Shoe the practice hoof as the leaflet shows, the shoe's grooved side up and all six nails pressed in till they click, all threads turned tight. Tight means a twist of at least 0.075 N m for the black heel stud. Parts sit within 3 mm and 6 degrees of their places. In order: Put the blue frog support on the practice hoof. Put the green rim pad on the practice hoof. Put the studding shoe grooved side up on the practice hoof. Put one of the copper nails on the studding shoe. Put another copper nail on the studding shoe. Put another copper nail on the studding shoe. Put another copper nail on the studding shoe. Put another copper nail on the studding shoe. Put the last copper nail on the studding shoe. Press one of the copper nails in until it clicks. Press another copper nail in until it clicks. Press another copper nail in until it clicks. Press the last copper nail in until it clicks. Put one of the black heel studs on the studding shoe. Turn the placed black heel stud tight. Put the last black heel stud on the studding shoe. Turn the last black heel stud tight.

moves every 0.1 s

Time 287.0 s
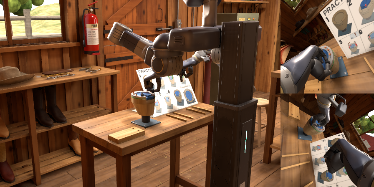C515 R560598690483597518402483493000t521544580i517548625m507544574r490540566l478539560e644607666 L516610662500600499575500434002t517467606i519442608m506456570r490460561l479460555e475528607

L499500500501552499500t502487493i502513493m500500497r500500497l500500498
L499500500500549500500t502490495i502510495m500500497l500500498e472501458
L500501499500545500500t501493496i500508496m500500497r500499497l500499498
L501501499500538499500t501495497i499506497m500500497l500499498e488497473
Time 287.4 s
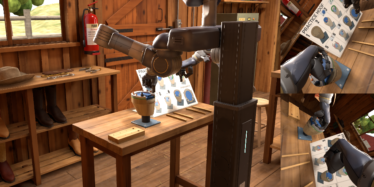C515 R559598690483597518402484493000t521544580i517548625m507544574r490540566l478539560e644607666 L516610662499600499510499400002t517467606i520442608m506456566r490460558l479460553e463529589

L500500499500531499500t501496498i499505498
L500500500501528499500t501497498i501505498m500499498r499499499l500499499
L500500500501527499500i500504498
L499500500500527500500t500498498r499498500e491518493
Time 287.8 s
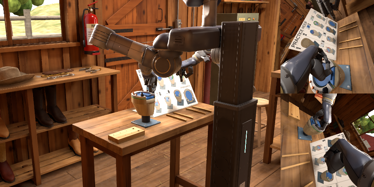C515 R560598690483597518402484493000t521544580i517548625m507544574r490540566l478539560e644607666 L517610662500600500465500406003t518467606i519441608m506456563r490459557l478458551e460530582

L500500501500528500500t500498499m500500501
L500500501501529500500l500501501e490537498
L500500500501532500500
L501500499500539500500t500497498i501505498
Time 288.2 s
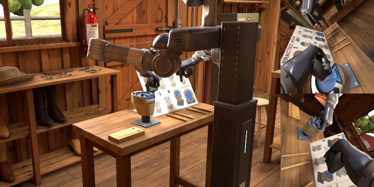C515 R560598690483597518402484493000t521544580i517548625m507544574r490540566l478539560e644607666 L517610663500600500427500431003t518467606i518441608m506456564r490457557l478459552e456545582

L501500499500545500500m500500499l501500500e506536524
L501501499500549500500r500500499l501499499
L502501499500551501500e521513541
L502501498500553501500
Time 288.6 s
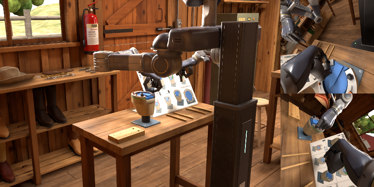C515 R560598690483597518402484493000t521544580i517548625m507544574r490540566l478539560e644607666 L517611663500600500400500497003t518467606i518441608m506456563r490457556l478458551e462556595

L501500498500552500500e530501542
L501500498500547500500
L501500498501542501500e529493532
L501500498501532501500
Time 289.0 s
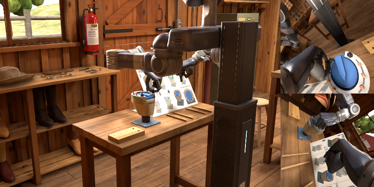C515 R560598690483597518402484493000t521544580i517548625m507544574r490540566l478539560e644607666 L518611662501600500423501564003t518467606i518441608m506456563r490457556l478458551e474556612

L500500498500522501500
L500500498500512501500
hold
Lt499498499
